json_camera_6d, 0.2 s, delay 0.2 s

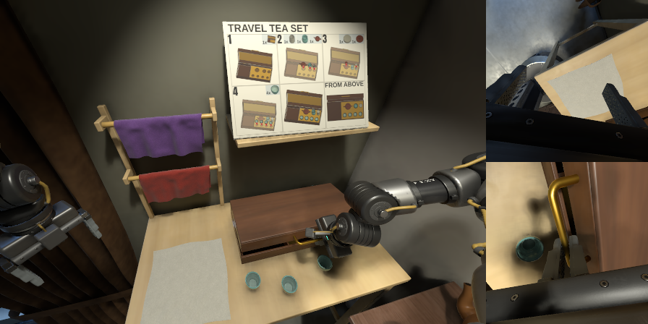R 258 267 621, -9 49 87, -21 -86 47, 9. L -405 215 422, 0 81 58, 45 -52 73, 110. Base. Head -14 35. Camera 681, 0 -81 -58
{"right": {"position": [0.258, 0.267, 0.621], "rotation": [-0.973, 0.141, -0.183, -0.212, -0.859, 0.466], "gripper": 0.009}, "left": {"position": [-0.405, 0.215, 0.422], "rotation": [-0.891, -0.267, 0.367, 0.454, -0.516, 0.726], "gripper": 0.110}, "base": [0.000, 0.000, 0.000], "head": [-0.249, 0.619]}

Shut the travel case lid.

{"right": {"position": [0.258, 0.287, 0.630], "rotation": [-0.974, 0.131, -0.187, -0.202, -0.879, 0.431], "gripper": 0.006}, "left": {"position": [-0.406, 0.215, 0.422], "rotation": [-0.891, -0.267, 0.367, 0.454, -0.516, 0.726], "gripper": 0.110}, "base": [0.000, 0.000, 0.000], "head": [-0.248, 0.618]}
